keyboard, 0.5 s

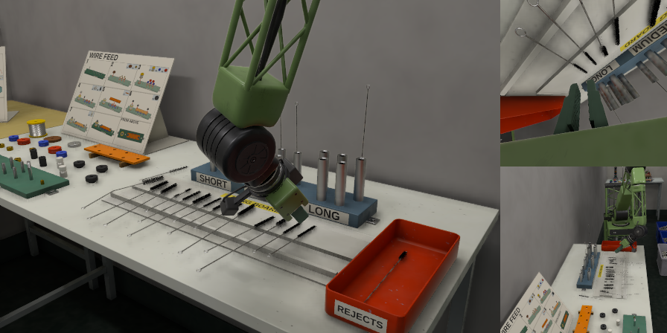R 87 365 767, 45 72 53, -50 -28 82, 14. Base. Camera 1206, 0 33 94, 100 1 0

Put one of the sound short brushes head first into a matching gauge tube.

> a14 f19 s12 k10 q15 l12
